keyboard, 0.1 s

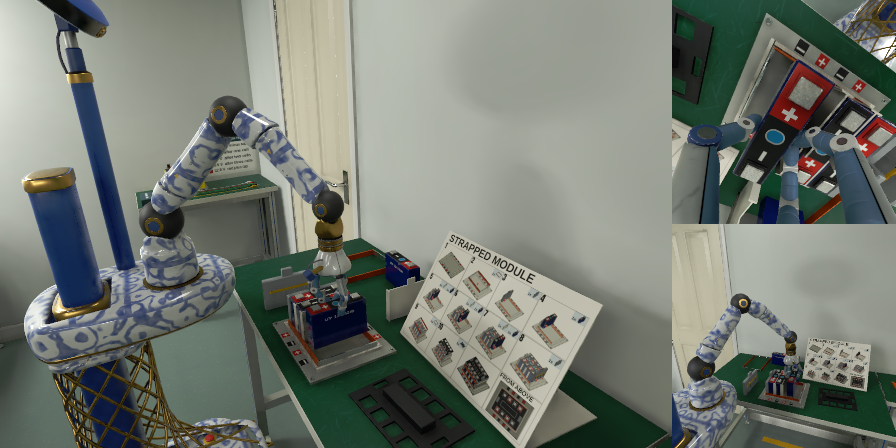R -34 541 926, 0 100 -3, -44 3 90, 28, tips 0 -36 147, 7 14 141, -7 14 140. Base. Camera 665, -2 34 94, 100 6 0

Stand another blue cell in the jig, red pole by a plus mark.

> f7 x15
